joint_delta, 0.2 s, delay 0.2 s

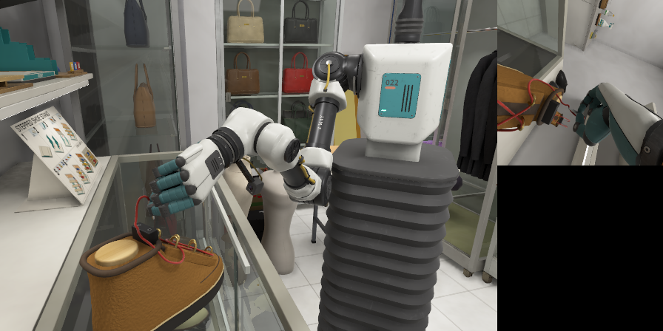R joints 34 -1 96 -19 -59 -65, 646 -320 233, 53 -77 -35, 81 58 -5, 0, tips 18 38 106, 19 53 108, 7 45 66, -10 42 59, -22 41 53. Torso joints 407. Base. Camera 998 20 446, -86 -41 -31, -43 90 0

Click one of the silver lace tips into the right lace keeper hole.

R441491459345672587501t504520487i505481484m500500499r500500499l500500499 B500500500
